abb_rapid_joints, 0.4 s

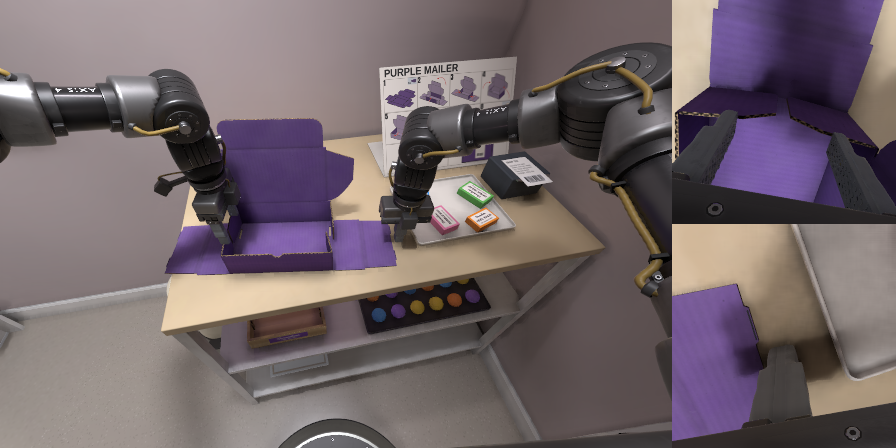R joints 100 18 -124 88 -60 11 -19, 564 -192 852, 0 0 -100, -3 -100 0, 0. L joints 103 24 -114 90 -71 12 63, 570 209 921, 1 0 -100, 100 -5 1, 74. Torso joints 715. Base. Head -4 49. Camera 125 -6 1408, 66 -4 -75, -7 -100 0
T_ROB_R: MoveAbsJ [100.0,18.0,-124.3,87.5,-59.5,11.0,-19.0], vmax, fine, tool0;
T_ROB_R: g_MoveTo 0.0;
T_ROB_L: MoveAbsJ [102.9,23.6,-113.6,89.5,-71.3,11.6,62.6], vmax, fine, tool0;
T_ROB_L: g_MoveTo 74.0;
Set_torso [714.5];
Set_base [0.0,0.0,0.0];
Set_head [-3.7,48.6];

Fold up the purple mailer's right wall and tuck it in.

T_ROB_R: MoveAbsJ [99.4,16.2,-123.9,86.0,-59.7,11.4,-18.4], vmax, fine, tool0;
T_ROB_L: MoveAbsJ [102.0,23.1,-114.2,87.5,-70.9,12.4,61.2], vmax, fine, tool0;
T_ROB_L: g_MoveTo 74.5;
Set_torso [713.2];
Set_base [0.1,0.0,0.0];
